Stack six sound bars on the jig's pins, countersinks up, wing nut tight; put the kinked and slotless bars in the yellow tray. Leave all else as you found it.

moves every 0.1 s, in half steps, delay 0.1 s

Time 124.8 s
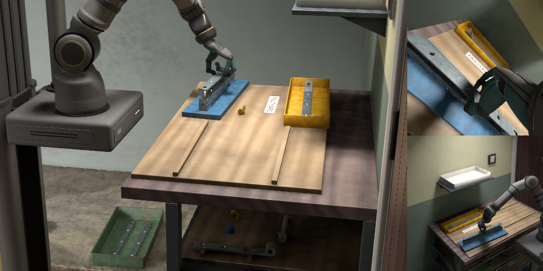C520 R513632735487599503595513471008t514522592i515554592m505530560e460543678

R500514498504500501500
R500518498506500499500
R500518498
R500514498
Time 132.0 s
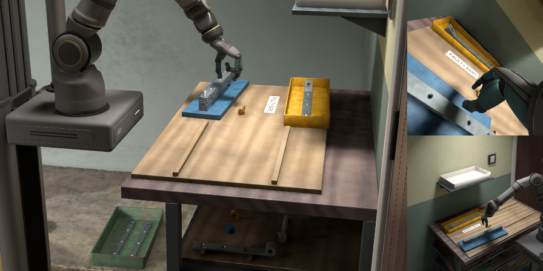C520 R519628721493600505593509464019t513516604i513559605m505536562e454539673

R525520441497508495500t500501500i500501500m500501500
R525530443497508495500t500507499i500494499m500500499
R525538443497510495500t499497501i499504502m500500501
R524542445497510495500i499503501
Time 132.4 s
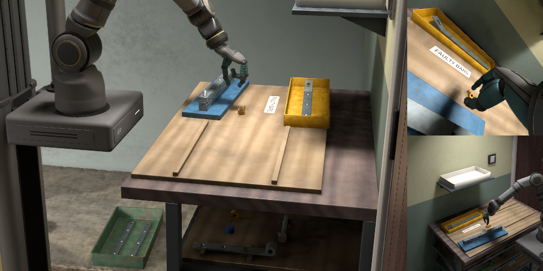C520 R524631711496600503591505459012t513522604i513557604m505537562e454539672

R521540450497508495500
R518534457497506495500t500498500
R513524468
R508514482500504498500
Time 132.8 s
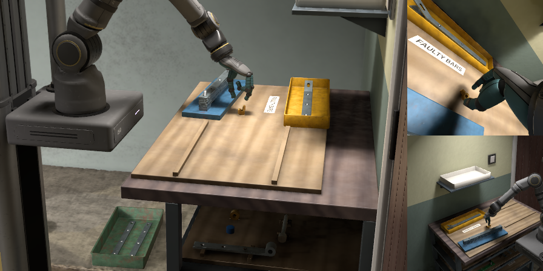C520 R528637703499600501589501455015t513520604i513559605m505536562e457541670

R504508491
hold
hold
hold
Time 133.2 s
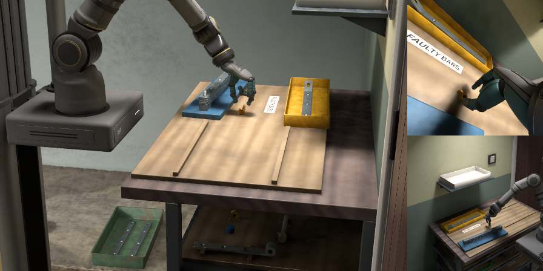C520 R529639700500600501588501453016t513520604i513559605m505537563e458542670

R500504498
R500510498498500499500
R500522500
R500532500
R500532498
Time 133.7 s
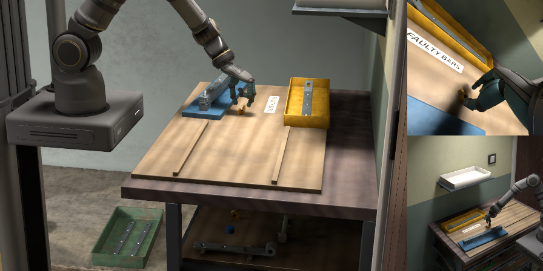C520 R529641700500600500588500453016t513519604i513559605m505537563e459543670

R500526498
R500516498
hold
hold
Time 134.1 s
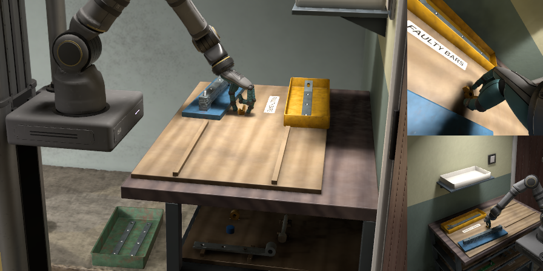C520 R529645700500600500588499453016t513519604i513559605m505537563e462545671

hold
hold
Rt500505500i500495500
R502498500500500502500
Ri500495500
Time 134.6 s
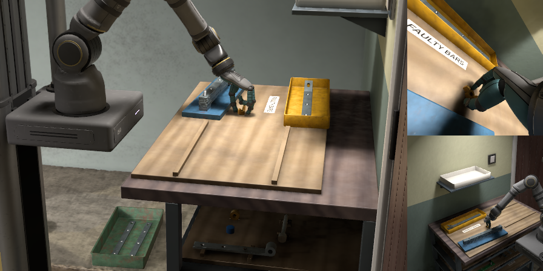C520 R529646700500600500588499453013t513521604i513558605m505536563e462545671

Rt500504500i500494500
R500500498t500504500i501495500
Ri501494500
Rt500503499i501496499
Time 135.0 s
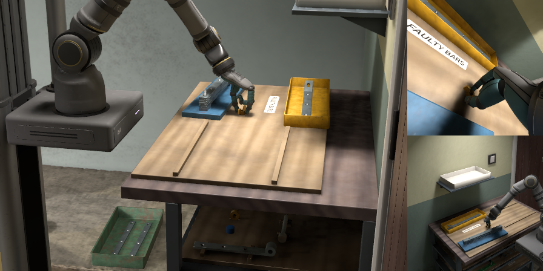C520 R529646700500600500588500453007t513525605i513553606m505537563e463545671

Rt501508498i501491497m500500498
Rt501513496i502487495m500500497
hold
R500496498502502500500t501507498i501495498m500500497
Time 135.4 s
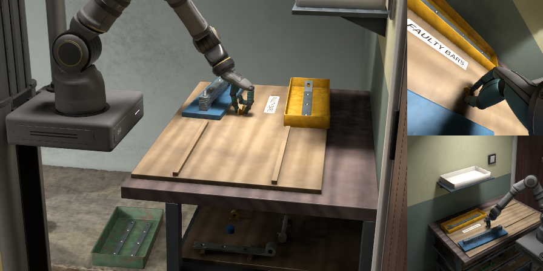C520 R529646700500600500588500453006t513525604i513550605m505537560e463545671

R498492499502504500500t500505499i500496499m500500497
R491480498500516500500
R481464498500532500500t501505499m500500497
R469446499500552500500i501495498
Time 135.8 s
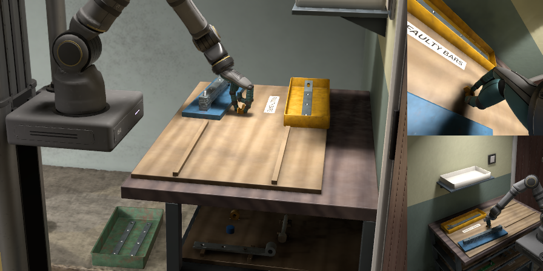C520 R528644700500600500586500449006t513525604i513552606m505537557e462545671

R456432498500572500500
R448426498500588500500t501506498i501494498m500500499
R440422500500596502500t501508498i501493498m500501498
R438426498500600502500t501509497i501492497
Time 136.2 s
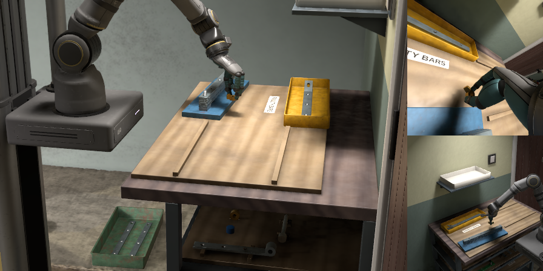C520 R522635700501600501565500424006t513525604i513551605m505537556e458542674

R436430499500602502500t500510497i501490497m500501498
R438444498499602502500t501511497i502489497
R438462498499602502500t501512496i502488496
R444482499499594502500
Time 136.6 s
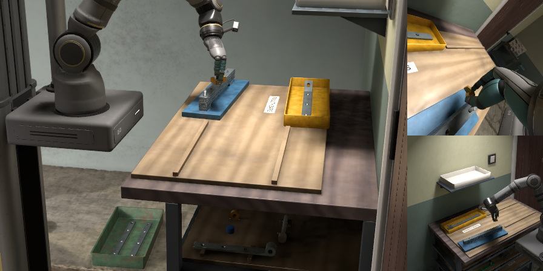C520 R511623700501600501507501400006t513526604i513551605m505538553e456541676

R452500497499582502500t501513496i502487496
R465508498500562502500
R477514497500540500500t501511497i502489497
R487510497500522500500t501507499i501493498
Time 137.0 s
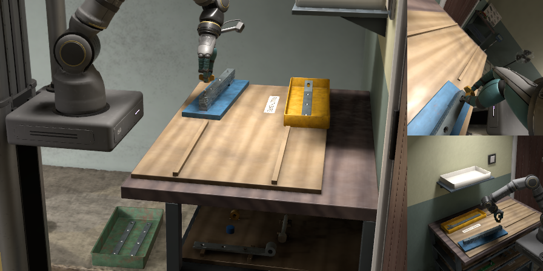C520 R504622700500600500467501406005t513526604i514551605m505538553e458542677

R495506497t500505499i500494498
Rt501505499m500499501
Rt501506498
Ri501494498
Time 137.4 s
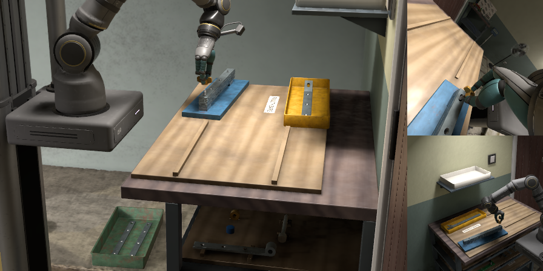C520 R503624700500600500458500409006t513526605i513551605m505537554e459543677

hold
R500500498
R501502498501500504500
R501504498501500506500
R503506497502500508500
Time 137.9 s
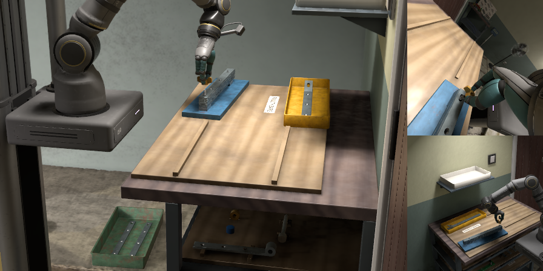C520 R503624700500600500458500409006t513526604i513551605m505537554e459543677

R503506495
R501510496501500504500
R501514496
R500520498
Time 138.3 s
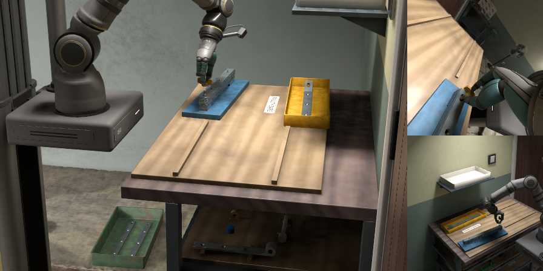C520 R503625700497600501458500409006t513526604i513551605m505537554e461544677

R500522498
R500520498
R500518498
R500514498500510500500
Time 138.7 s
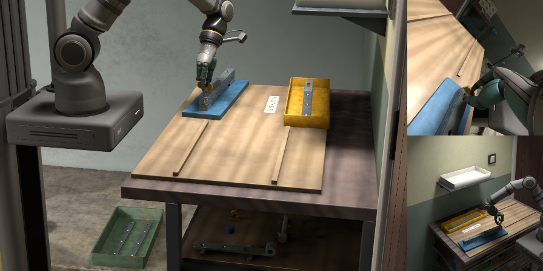C520 R503629700496600501458499409006t513526604i513551605m505537554e462545677

R500510498500522500500
R500504498500544500500
R500500498500564500500
R500500498500582500500
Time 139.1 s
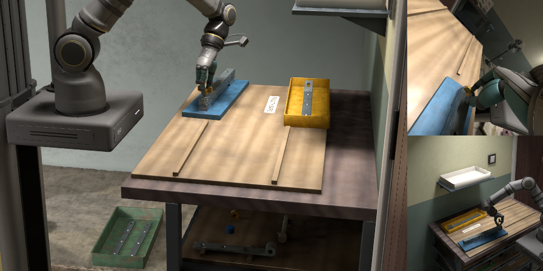C520 R503631700496600501449499414006t513525604i513551605m505537554e464547677

R500500498500590500500e523520474
R500500498502588500500e523522458
R500500498502580501500e522522445
R500500498502562501500t503507498m500500501e515520451
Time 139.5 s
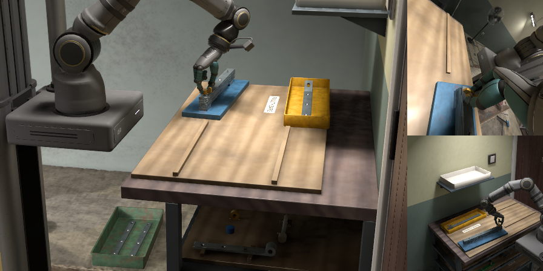C520 R503631700498600503415499447006t512526604i513551605m505537554e468550674

R501500498500540502500t504509498i501492498m500501500
R500500498500522500500t503507498i500494498
Rt503506499
hold
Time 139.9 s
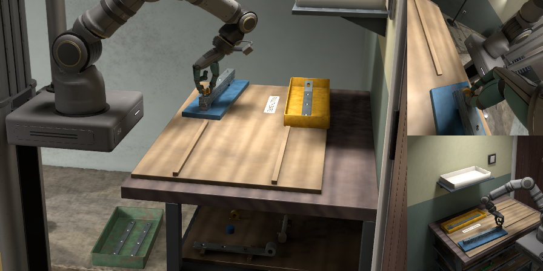C520 R503631700498600504404499472006t512526604i513551605m505538554e469552668

Rm500499500
Ri501495499
hold
R500498498498500500500t502503499i500497499e503502495
R496498499495500497500t500499500i500499500m500501500e503502493
R495498495493498496500i500501500e500500492
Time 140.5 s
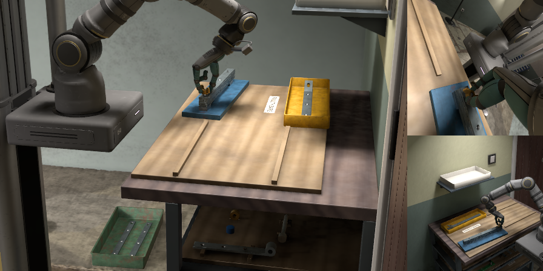C520 R503631700498600504403499474006t512525604i513551605m505537554e469552667

R497498488t500499500i500502500
R495496479498494499500t501499500i500503500
R492496465498492500500t501498500i500503500
R478496460500486500500t501492500i500509500m500499503
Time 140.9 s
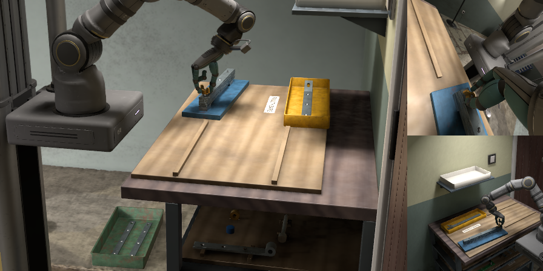C520 R502630698500600500404500473011t511522605i513553605m506538554e469552666

R460498460500484500500t501487499i500513500m500500503
R446500474500480500500t502488499m500500505e464470486
R443500495500478500500t503493499m500500505
R454498521500476500500
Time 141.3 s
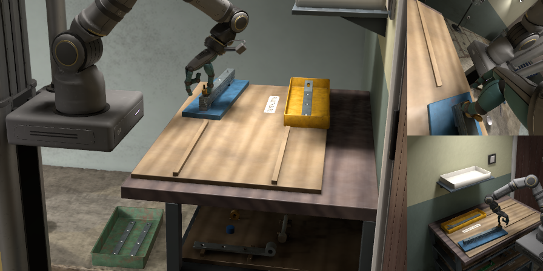C520 R497630693500600500406501465031t511507604i513565605m506538557e464548663

R471498542500474500500t501502500m500499503
R497500550500472502500t497504500
R526500549500472502500t493503500
R549502534500472502500t492500500
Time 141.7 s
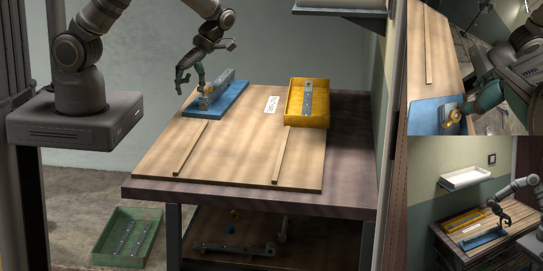C520 R492630697500600500412500452030t520509604i513567605m506537562e463546665

R563504508500472500500t491496501
R560502477500472500500t494495501
R544500452500472500500
R518500438500474500500t500497500
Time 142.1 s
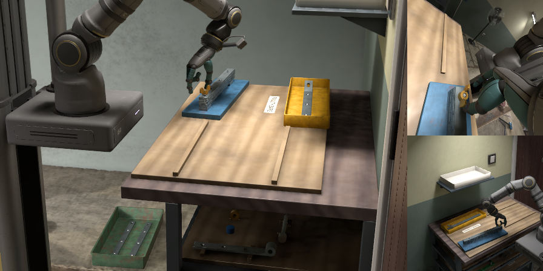C520 R500630700500600500421500439028t509512604i513567605m506536562e468551668

R492500438500474500500t502498500
R468500450500474500500t504499500
R450500473500474500500t506502500
R449500500500474500500t506506500
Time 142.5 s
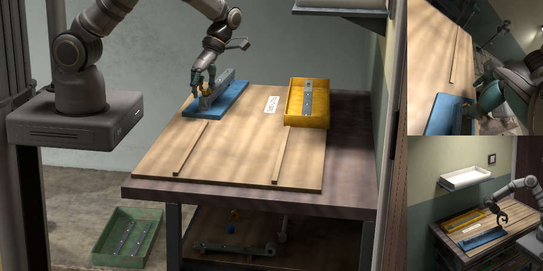C520 R501630691500600500431500428035t508504604i513567605m506536562e465548665

R456500529500474500500t502508500
R479500548500472500500t498508500
R505500556500472500500t496506500
R532500548500472500500t494503500
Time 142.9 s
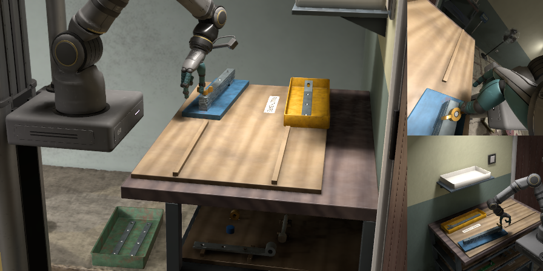C520 R494630693500600500442500419028t518512604i513567605m506536562e461544666

R554502530500472500500t493499500
R562502502500472500500t495496501
R559502472500474500500t498494501
R539500450500474500500t501494501
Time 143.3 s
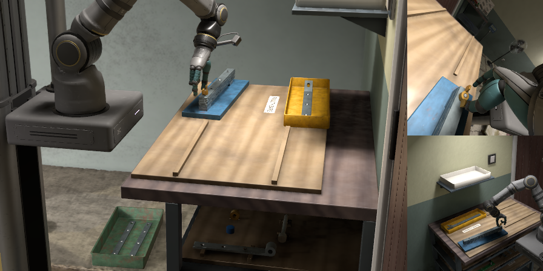C520 R501631698500600500455500410023t510516604i513567605m506536562e466548669

R514500439500474500500t504495500
R487500444500474500500t506498500
R463498457500474500500t506501500
R451498483500474500500t505505500
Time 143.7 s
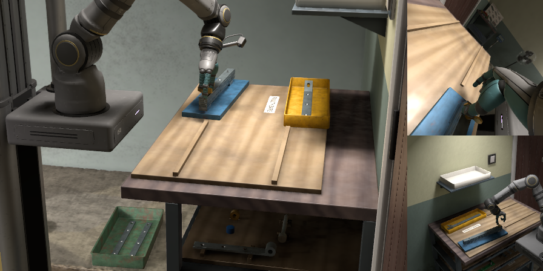C520 R505631690500600500469500405034t510505604i513567605m506536562e463546666

R449500510500472500500t502507500
R461500536500472500500t497507500
R484500553500472500500t495505500
R511500557500472500500t493501500
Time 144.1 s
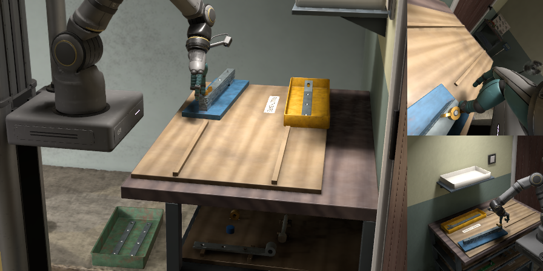C520 R498631690500600500484500401027t519512604i513567605m506536562e457541666

R540502548500472500500t493498500
R557502525500474500500t496496500
R565502497500474500500t498495500
R554500469500474500500t501494500
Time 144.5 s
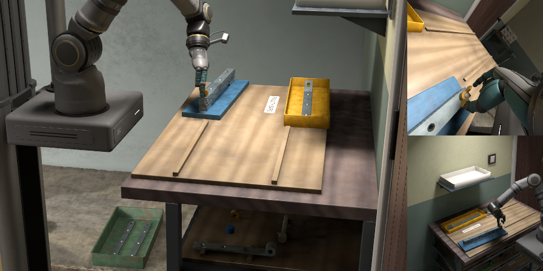C520 R502631698500600500499500400024t510515604i513567605m506536562e461544669

R535500449500474500500
R507498443500474500500t505498500
R479500447500474500500t506502500
R459500467500474500500t505505500
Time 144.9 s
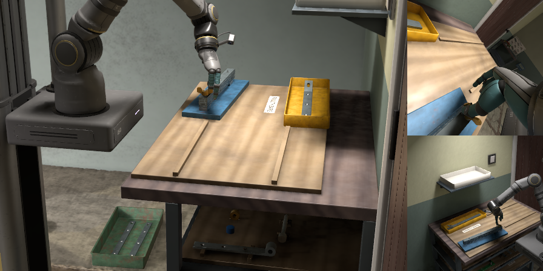C520 R508631692500600500514500401034t509505604i513567605m506536562e459543666

R447500492500474500500t501507500
R449500518500472500500t497506500
R465502543500472500500t494504500
R491502556500472502500t493500500
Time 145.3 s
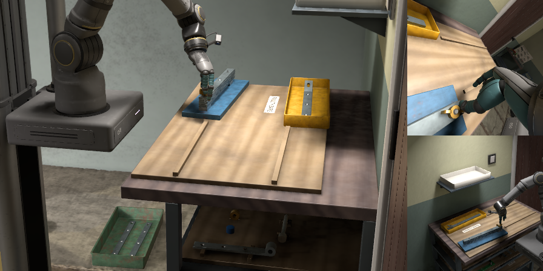C520 R502631689500600500528500404026t519513604i513567605m506536562e450538666

R518502559500472502500t493497501
R543502543500474500500t496496501
R560502519500476500500t499495501
R559500490500480500500t502495500
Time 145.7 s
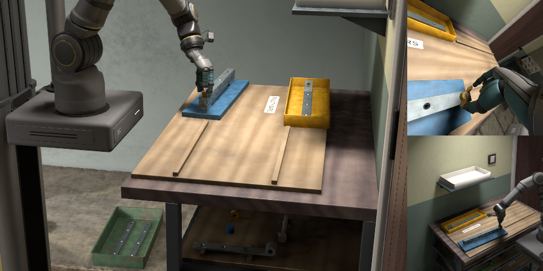C520 R503631698500600500543500410025t509514604i513567605m506536562e453539668

R549500464500484500500
R527500450500486500500t506499500
R502500446500490498500t506503500
R485500456t505506500
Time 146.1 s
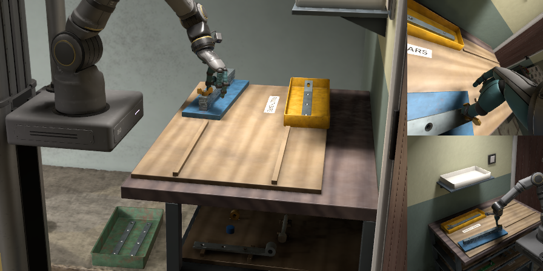C520 R511631696499600500551500414033t509506604i513567605m506536562e454540665

R480500470500496500500t502508500
R483500481t498508500
Rt496507500
Rt494506500
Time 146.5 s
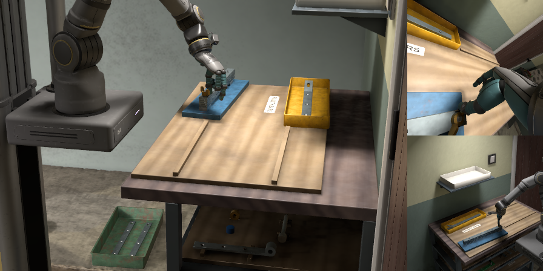C520 R509631690500600500555500416031t518508604i513567605m506536562e449537665

Rt493505500
Rt492504500
Rt491503499
Rt491502499
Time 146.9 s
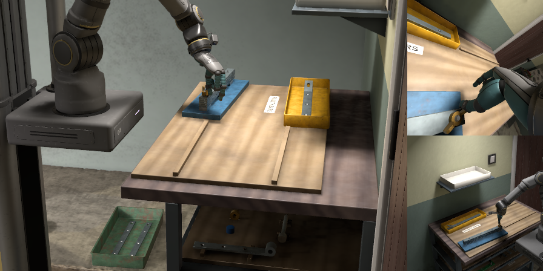C520 R509631689500600500555500416026t517513605i513567605m506536562e448537665

Rt491500499
hold
Rt492498500
Rt492498500
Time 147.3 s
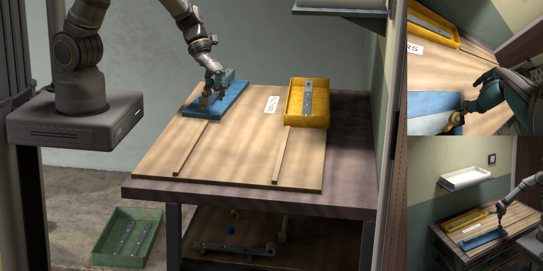C520 R509631689500600500555500416025t514514604i513567605m506536562e448537665

Rt493497500
R495498497t498505500i500495500
R495494497t500505500
R496486499t500505500i500495500
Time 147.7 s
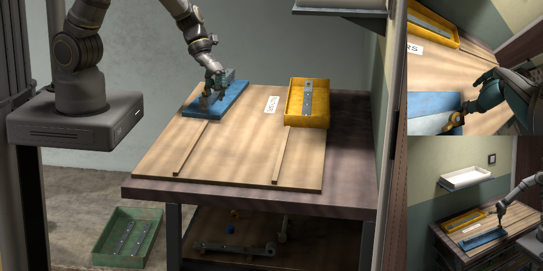C520 R509631689500600500555500416025t513514605i513566605m506536562e448537665

R496476501t500505500i499495500
R496470507500496500500i499495500
R488474519500490500500t500504499i500496499
R479482534500482500500t501513497i502487497m500500498
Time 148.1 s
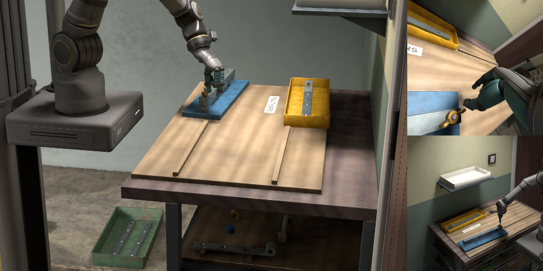C520 R508628689500600500555500417016t513520605i512560605m506536562e445536666

R472490548500474500500t500501500i500499500m500500501
R471494550500474500500
R477498540500478500500
R486500526
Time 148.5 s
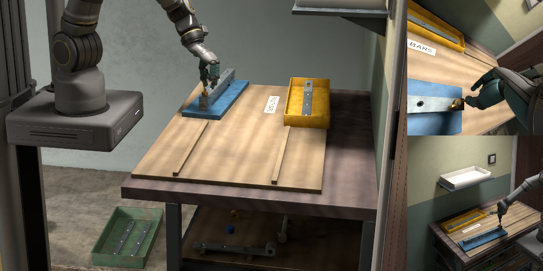C520 R505626696500600500565500424009t513525604i513555605m506536562e440533670

hold
R499500504t500499500
hold
hold
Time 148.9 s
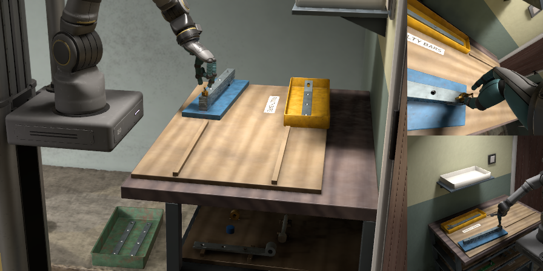C520 R503626700500600500569500427012t512522605i513557605m506536563e439533671

hold
hold
R502504500500504500500
R502510500500506500500
R502514500500506500500
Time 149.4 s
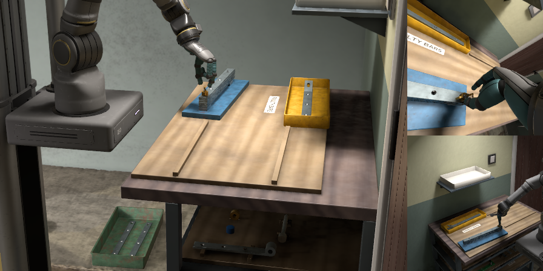C520 R503626700500600500569500427013t512522605i513557605m506536563e439533671

R501514498500506500500
R501514498
R500514498502504500500
R501514498502504500500
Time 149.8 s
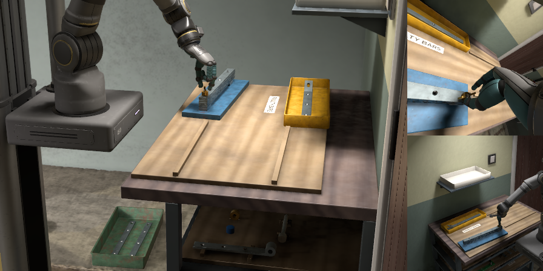C520 R503628700500600500566500425013t512522605i513557605m506536563e443535669

R500514498500508500500
R500512498500518500500
R500506498500536500500
R502502500500558500500
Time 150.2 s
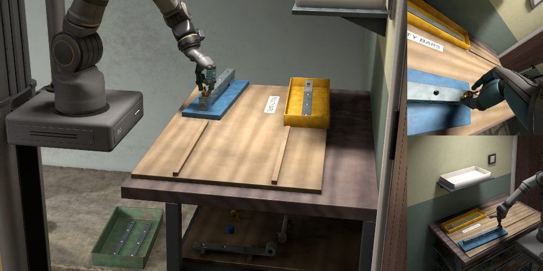C520 R503631700500600500562500422013t512522605i513557605m506536563e447536669

R500500498500580500500
R500500498500598500500
R500500498500612500500
R500500498500622500500t503501500
